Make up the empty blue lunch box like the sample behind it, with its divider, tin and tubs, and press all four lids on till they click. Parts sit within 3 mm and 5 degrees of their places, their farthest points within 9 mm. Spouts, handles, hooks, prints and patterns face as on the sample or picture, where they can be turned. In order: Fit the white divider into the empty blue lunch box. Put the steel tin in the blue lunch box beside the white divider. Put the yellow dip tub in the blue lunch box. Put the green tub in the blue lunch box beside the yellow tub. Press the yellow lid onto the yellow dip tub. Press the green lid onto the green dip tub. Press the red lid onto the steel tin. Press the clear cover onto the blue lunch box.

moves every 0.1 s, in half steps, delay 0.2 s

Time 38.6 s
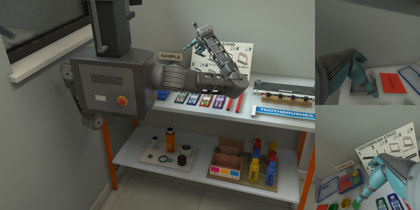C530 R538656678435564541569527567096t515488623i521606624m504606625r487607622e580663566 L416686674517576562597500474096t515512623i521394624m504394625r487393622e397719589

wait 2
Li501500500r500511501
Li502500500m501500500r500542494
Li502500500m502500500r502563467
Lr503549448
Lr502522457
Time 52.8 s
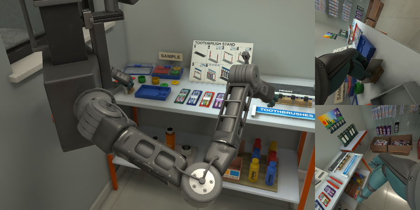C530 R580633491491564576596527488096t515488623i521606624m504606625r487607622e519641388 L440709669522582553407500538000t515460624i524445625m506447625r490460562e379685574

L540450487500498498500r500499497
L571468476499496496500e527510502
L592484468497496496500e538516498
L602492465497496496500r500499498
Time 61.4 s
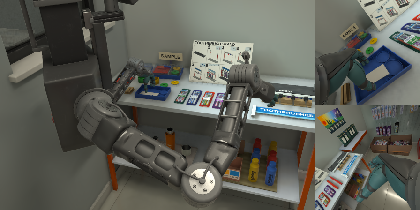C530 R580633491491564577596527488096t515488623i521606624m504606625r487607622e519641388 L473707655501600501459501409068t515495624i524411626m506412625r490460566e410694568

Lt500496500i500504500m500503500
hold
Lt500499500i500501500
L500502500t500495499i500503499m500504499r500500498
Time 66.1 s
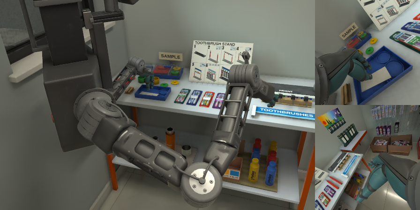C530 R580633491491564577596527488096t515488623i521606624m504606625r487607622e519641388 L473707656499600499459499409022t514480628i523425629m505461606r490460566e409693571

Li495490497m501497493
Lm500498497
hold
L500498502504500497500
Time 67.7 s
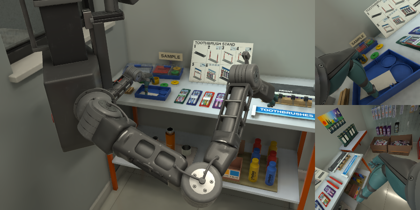C530 R580633491491564576596527488096t515488623i521606624m504606625r487607622e519641388 L473710660510596525462527412072t515512623i515395624m506456574r490460566e399694563

L509498517
L507500517
L507500517
L506494513
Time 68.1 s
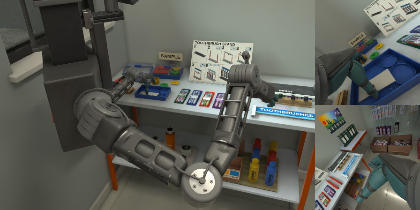C530 R580633491491564577596527488096t515488623i521606624m504606625r487607622e519641388 L475711663510596525462527412072t515513623i515395624m506456574r490460566e400694564

L503484504
L500482498
hold
hold
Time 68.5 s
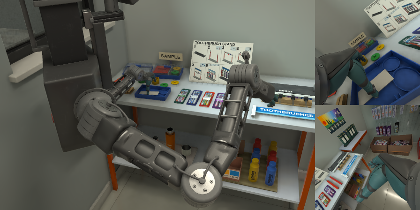C530 R580633491491564577596527488096t515488623i521606624m504606625r487607622e519641388 L476709665510596525462527412072t515513623i515395624m506456574r490460566e402693567

hold
L500492500t500488502i500511502
L498484498
L497484496494496501500t500487500i500513499
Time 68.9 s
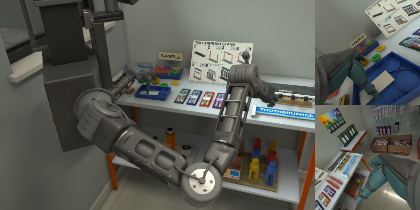C530 R580633491491564577596527488096t515488623i521606624m504606625r487607622e519641388 L475708665510596525462527412071t515512623i515395624m506456574r490460566e402693567

L495490493488494504500t500490495i500510492
L494496491487492504500t500490490i500511487
L492502489485490505500t500488483i501511484
L492506489485488507500t500494489i500504492
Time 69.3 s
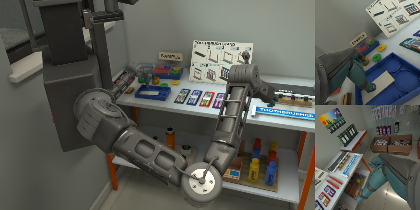C530 R580633491491564577596527488096t515488623i521606624m504606625r487607622e519641388 L475705664508598521464522409043t516494622i515414621m506456574r490460566e403693568

L492506489485490507500t500495492i500503495
L492506489485490507500t500499499i500501500
L492506491485490505500t500496500i501504499m501500497r500499498
L494506491485490505500t500499500i500500499m501500500r500499500
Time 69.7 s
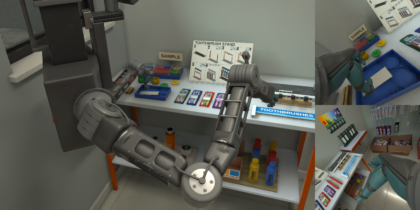C530 R580633491491564577596527488096t515488623i521606624m504606625r487607622e519641388 L473707661503599510470511405030t516485608i516422608m506456574r490460566e406693569

L494506491487492504500t500496498i500503498m500500499r500500499
L495502495492496503500t500500498i500499499m500500502r500501501
Lt500501499i500499500
Lm500500501r500500501
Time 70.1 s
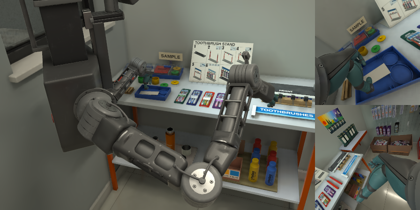C530 R580633491491564577596527488096t515488623i521606624m504606625r487607622e519641388 L471708659500600501476501403026t516481607i516425607m506456573r490459565e410693571

hold
L502502500
L500512500
L500522500
L500530500
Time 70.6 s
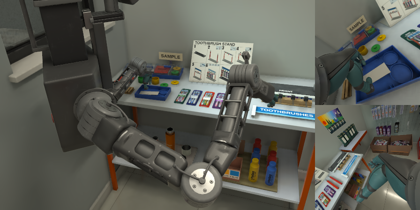C530 R580633491491564577596527488096t515488623i521606624m504606625r487607622e519641388 L471708659500600500476500403028t516483607i516423607m506456574r490460566e410693571

L500532500
L500530500
L500526500
L500522502
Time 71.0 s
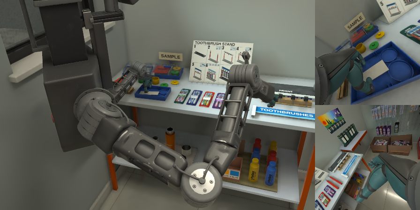C530 R580633491491564576596527488096t515488623i521606624m504606625r487607622e519641388 L471715659500600500476500403028t516483607i516423607m506456574r490460566e409693569

L500518502
L500516500
L500512498
L500508498
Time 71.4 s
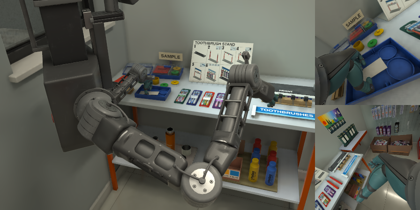C530 R580633491491564577596527488096t515488623i521606624m504606625r487607622e519641388 L471718659500600500476500403028t516483607i516423607m506456574r490460566e409693568

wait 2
Lt500501500
Lt501496500i501505501
hold
Li500505500
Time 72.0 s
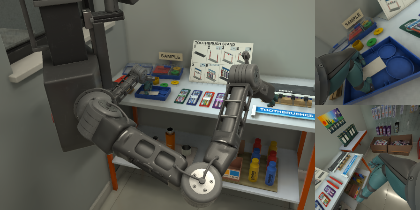C530 R580633491491564577596527488096t515488623i521606624m504606625r487607622e519641388 L471720659500600500476500403027t516482607i516423607m506456574r490460566e409694568

Lt500501500i500501499
Lt499498499i500503498m500500498r500500498
Lt500497499m500500497r500500497
Lt500496499i500504499m500500497r500500497
L500494500m500500497r500500497
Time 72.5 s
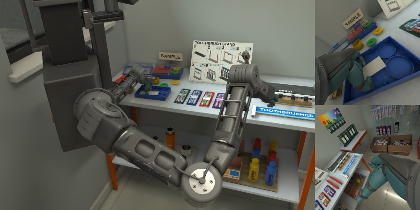C530 R580633491491564577596527488096t515488623i521606624m504606625r487607622e519641388 L471720659500600500476500403023t516480606i517427607m506456573r490460564e409694567

L500486500m500500497r500500497
L500480502t501496499i501504499m500500497r500500497
L500478502m500500497r500499497
L500476500
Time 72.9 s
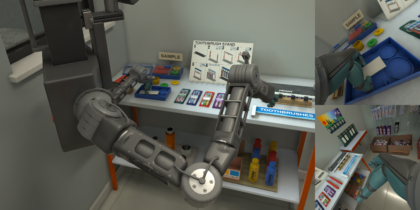C530 R580633491491564576596527488096t515488623i521606624m504606625r487607622e519641388 L471718659500600500476500403022t516479606i517427607m506456569r490460561e409694568

L500474500t500497499m500500497
L500472500i500505499r500499499
L500472500
L500474500
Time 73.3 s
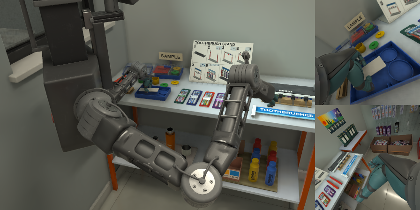C530 R580633491491564576596527488096t515488623i521606624m504606625r487607622e519641388 L471713659500600500476500403022t517479606i517427607m506456566r490459558e409693569

L500478500
L500486500
hold
hold
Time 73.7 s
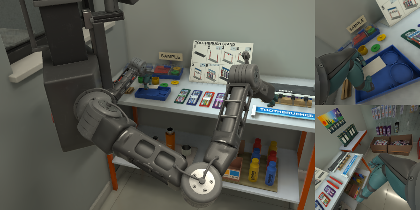C530 R580633491491564577596527488096t515488623i521606624m504606625r487607622e519641388 L471708659500600500476500403022t517479606i517427608m506456565r490458558e410693571

B499499500
B494493500
B485482500
B474470500
B467461499
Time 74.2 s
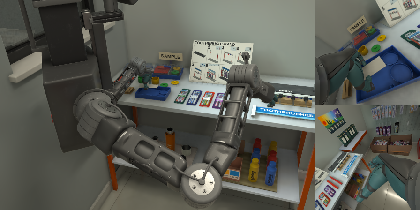C530 R580633490491564577596527488096t515488623i521606624m504606625r487607622e519641387 L471707658500600501476501403022t517479606i517427608m506456565r490458558e410693570

B466459499
B470464499
B478474500
B489487500
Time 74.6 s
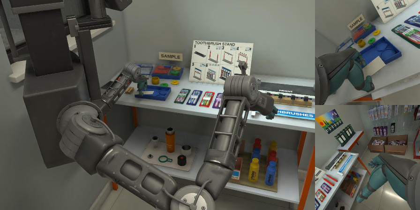C530 R572633467492564576596527488096t515488623i521606624m504606625r487607622e511641365 L463708635500600500476500403022t517479606i517427608m506456565r490458558e402693548

hold
hold
hold
hold
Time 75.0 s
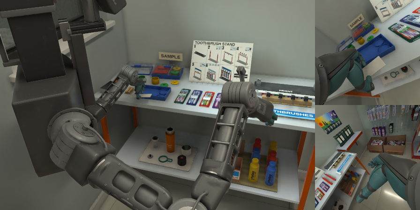C530 R571633464492564577596527488096t515488623i521606624m504606625r487607622e509641360 L462708632500600501476501403022t517479606i517427608m506456565r490458558e400693544

hold
hold
hold
hold
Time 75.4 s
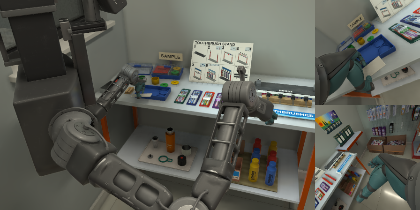C530 R570633464492564577596527488096t515488623i521606624m504606625r487607622e509641361 L462708632500600500476500403022t517479606i517427608m506456565r490458558e401693544

L497500505500508500500
L496500513500516500500t499497499m500499499
L491500520500526500500
L490498524500532500500
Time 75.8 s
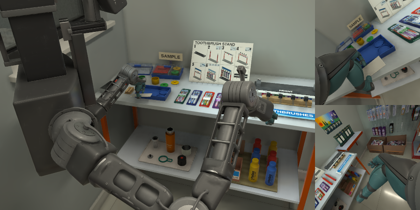C530 R571633463492564577596527488096t515488623i521606624m504606625r487607622e509641361 L461708633500600500471500404022t517479606i517427608m506456565r490458558e399692545

L488500526500534500500
L488500526500536500500
L488500526500536500500
L488500526500536500500
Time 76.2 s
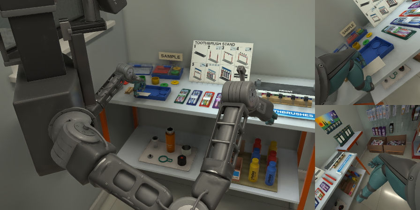C530 R570633463492564577596527488096t515488623i521606624m504606625r487607622e509641361 L460708637500600500452500412022t517479606i517427608m506455564r490458558e395690549

L489500528500536500500
L488500526500536500500
L488500526500536498500
L490500526500534498500
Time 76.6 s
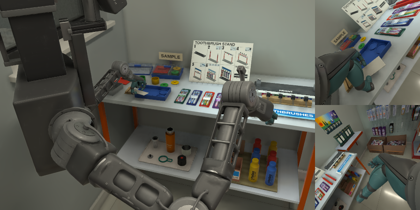C530 R570633463492564577596527488096t515488623i521606624m504606625r487607622e509641361 L457708643499600500431500428022t517479606i517427608m506455564r490458558e391687556

L490500526500534500500
L490502524500532500500
L491510518500524500500
L496516511500516500500
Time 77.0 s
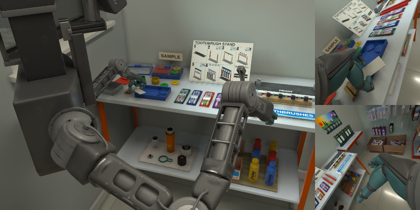C530 R570633463492564577596527488096t515488623i521606624m504606625r487607622e509641361 L455708648500600500415500447022t517479606i517427608m506455564r490458558e388682563

L499520504
L500520502
L500518500
L500516500
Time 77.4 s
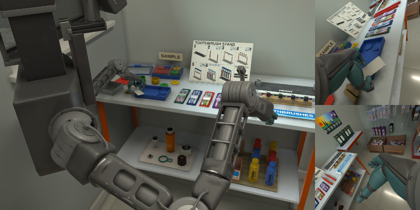C530 R570633463492564577596527488096t515488623i521606624m504606625r487607622e509641361 L454711650500600500410500456022t517479606i517427608m506455564r490458558e388679566

L500510500
hold
hold
Lt499499500i500503499
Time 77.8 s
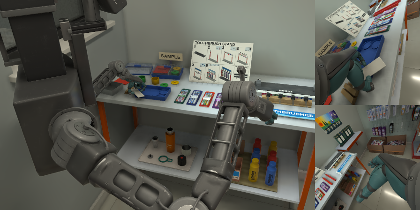C530 R570633464492564577596527488096t515488623i521606624m504606625r487607622e509641361 L454713651500600500410500456022t517479606i517427608m506455564r490458558e388680565

Lt500501500i500501500
Lt500502500i500498500
Lt499504500i499495500
Lt499504500
Lt500503500m500501503r500501503
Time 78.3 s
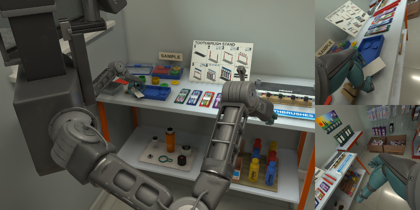C530 R570633463492564577596527488096t515488623i521606624m504606625r487607622e509641361 L454714650500600500410500456026t516481606i516425608m506455564r490458558e388680565

L500500500m500500506r500501505
Lm500500506r500501506
L500494500m500500506r500501505
L500482500m500501504
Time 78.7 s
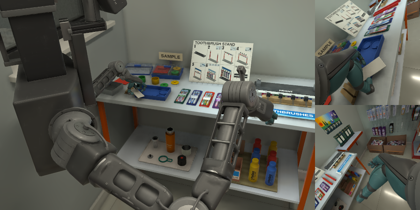C530 R570633463492564577596527488096t515488623i521606624m504606625r487607622e509641361 L454714650500600500410500456029t516484607i516423608m506456568r490459562e388680565

L500470500m500501503
L500464500r500500501
L500464500m500500501
L500468500
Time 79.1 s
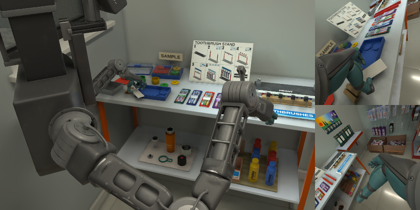C530 R570633463492564577596527488096t515488623i521606624m504606625r487607622e509641361 L454710650500600500410500456029t516484607i516423608m506457574r490460565e388680566

L500476500
L500488500
hold
hold
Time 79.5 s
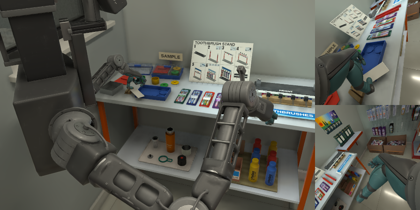C530 R570633464492564577596527488096t515488623i521606624m504606625r487607622e509641361 L454704650500600500410500456029t516484607i516423608m506457574r490460566e387678567

hold
Lt500502503i500496505m500500504
Lt503509512i501488514m499498520
Lt499518516i505478515m498478541
Lt498523512i505479509m500445544
Lt499518505i506487503m501447528
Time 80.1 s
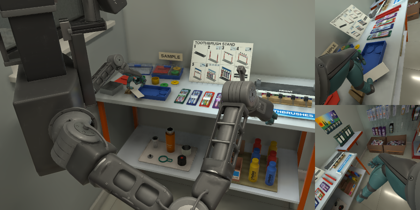C530 R570633463492564577596527488096t515488623i521606624m504606625r487607622e509641361 L454704650500600500410500456040t518490615i516413619m506457589r490460566e387678568

Lt500510500i504496501m502465509
Lt499504499i503499500m501483500
hold
hold
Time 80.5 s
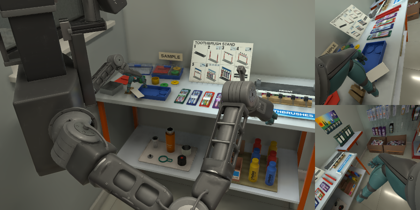C530 R570633463492564577596527488096t515488623i521606624m504606625r487607622e509641361 L454704650500600500410500456096t516511624i523394624m506402626r490460566e387678568

L497500496507500495500t500495501i500505500m500505499
L495498493512498490500t500488501i500510500m500512499
L492500487518494485500t500485501m500511500
L491500485521494482500t500487500i500505498m500512500
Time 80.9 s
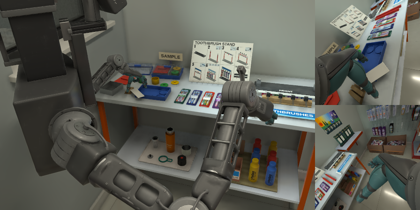C530 R571633464492564577596527488096t515488623i521606624m504606625r487607622e509641361 L454704650501600502410502456096t515511623i524400626m506395626r490460566e387679567

L489500486523494480500t500487500i500508499m500512500
L488500488523494480500t500487500i500511500m500512500
L490500488523494480500t500487500i500512500m500512500
L491500485523494480500t500489500i500512500m500512500
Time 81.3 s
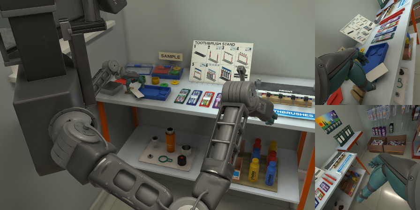C530 R570633463492564577596527488096t515488623i521606624m504606625r487607622e509641361 L453703648513598516413519454067t515493624i524410625m506412625r490460566e383685556

L489500486523492480500t500491500i500512500m500512500
L490502488523492482500t500491500i500511500m500510500
L490500488523494482500t500498500i500502500m500502500
L492500487523494480500t500499500i500504500m500503500e483508448
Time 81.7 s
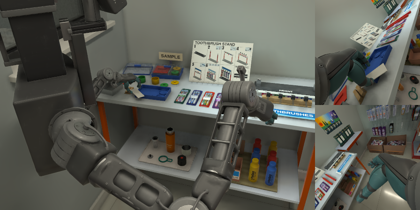C530 R570633463492564577596527488096t515488623i521606624m504606625r487607622e509641361 L451703646526590535421541455034t515478624i524428625m506429625r490460566e381692540

L492502487523494480500t500499500i500502500e466500455
L492504487525494480500t501494499i500505499m500504499r500500498e451492464
L492508487525494480500t500498500i500501500m500501500r501500500e441486473
L494516489523494480500t500495499i500503499m500503499r500500499e437480488
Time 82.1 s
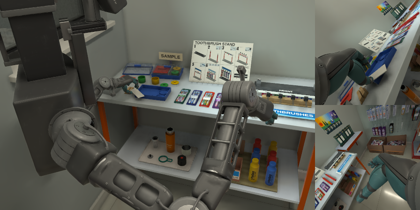C530 R571633463492564577596527488096t515488623i521606624m504606625r487607622e509641361 L450703644535580549428556459027t515475624i524433626m506433625r490460566e378692532

L497528496514494487500t500501500i500499500m500499500r500500501e459484499
L503534504
L511532506
L517528507
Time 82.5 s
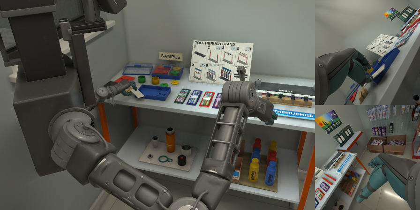C530 R570633463492564577596527488096t515488623i521606624m504606625r487607622e509641361 L448706643542567562438570466021t515471624i524435625m506435625r490460565e367689529

L520518509
L522506512
L525498514
L522498512
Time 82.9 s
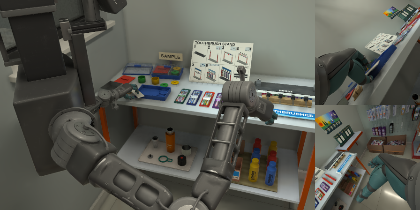C530 R570633463492564576596527488096t515488623i521606624m504606625r487607622e509641361 L452711644542566562438571466024t515473624i524434625m506433625r490460566e371691531

L513500508
hold
hold
hold
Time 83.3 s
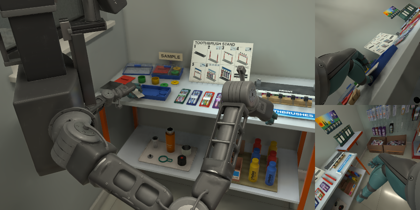C530 R571633464492564577596527488096t515488623i521606624m504606625r487607622e509641361 L456711646542566562438571466024t515473624i524434625m506433625r490460566e373691534

L500492500
L500486498
L498482498
L496482499
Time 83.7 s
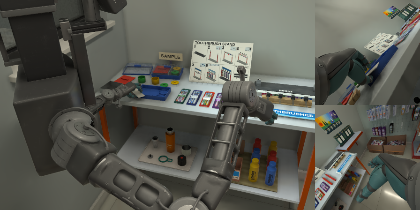C530 R570633463492564577596527488096t515488623i521606624m504606625r487607622e509641361 L456710646542566562438571466024t515473624i524434625m506433625r490460566e373691534

L498480498
L498482498
hold
hold
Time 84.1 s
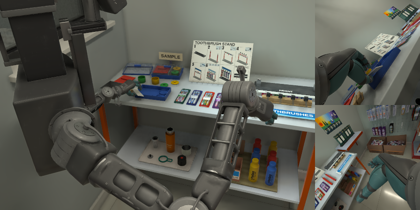C530 R570633463492564577596527488096t515488623i521606624m504606625r487607622e509641361 L455706646542567562438570466024t515473624i524434625m506433625r490460566e372690533

L500500500
hold
Lt500496500i500504500m500504500
hold
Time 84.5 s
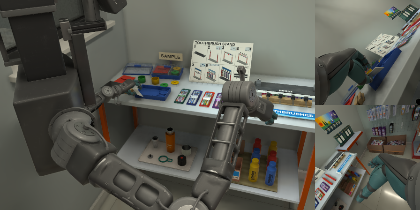C530 R570633463492564577596527488096t515488623i521606624m504606625r487607622e509641361 L455706646542567562438571466024t515473624i524434625m506433625r490460566e372690533

Li500504500m500504500
Lt500497500i500504500m500504500
Lt500497500i500504500m500504500
Li500504500m500504500
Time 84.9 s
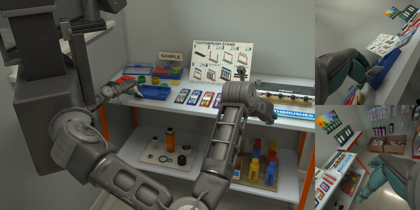C530 R570633463492564577596527488096t515488623i521606624m504606625r487607622e509641361 L455706646542567562438571466015t515469624i524439625m506438625r490460566e372690533

Lt499497500i500504500m500504500
Lt499497500i500504500m500504500
Lt500497500i500504500m500504500
Lt500496500i500505500m500505500
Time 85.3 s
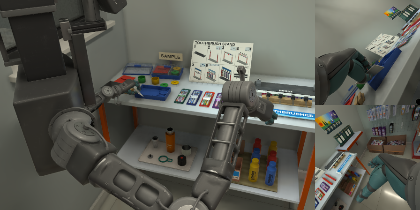C530 R570633463492564577596527488096t515488623i521606624m504606625r487607622e509641361 L455706646542567562438571466007t515466624i524443625m506443625r490460566e372690533

Li500505500m500505500
Lt500496500
Lt500497499i499501499m500501499
Lt501492497i499502498m500502498r500500497
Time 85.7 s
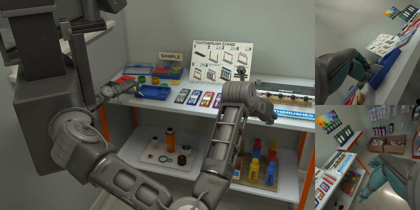C530 R570633463492564577596527488096t515488623i521606624m504606625r487607622e509641361 L455706646542567562438571466000t515464625i524448626m506448626r490460566e372690533

L500498500t501491497
L500486500i499504499m499504498r500500497
L502472500500502500500m499505498r500500497
L511466502499508506500i499505499
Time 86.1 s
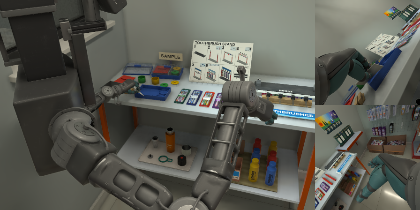C530 R570633463492564577596527488096t515488623i521606624m504606625r487607622e509641361 L455705646542567562438571466000t515462624i524447625m507447625r490460563e372690533

L517466505500514514500m500504498r500500497
L524476508499520520500
L530488509498524523500r500499497
L532496509496526525500
